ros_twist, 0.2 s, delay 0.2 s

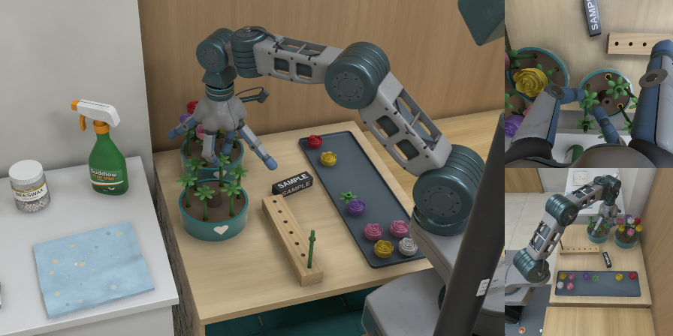R 572 355 144, 0 0 -100, -74 67 0, 28, tips 0 -23 158, 124 0 138, 0 24 158, -124 0 138. Base. Camera -561 643 1059, 74 -24 -63, -29 -96 2

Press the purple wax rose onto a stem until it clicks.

twist: {linear: {x: -0.008, y: -0.023, z: 0.095}, angular: {x: 0.00, y: 0.00, z: 0.00}}
gripper: {position: 0.028}
thumb: {thumb_x: 0.000, thumb_y: 0.000, thumb_z: 0.000}
index: {index_x: 0.000, index_y: 0.000, index_z: 0.000}
middle: {middle_x: 0.000, middle_y: 0.000, middle_z: 0.000}
ring: {ring_x: 0.000, ring_y: 0.000, ring_z: 0.000}
cmd_vel: {linear: {x: 0.000, y: 0.000}, angular: {z: 0.00}}
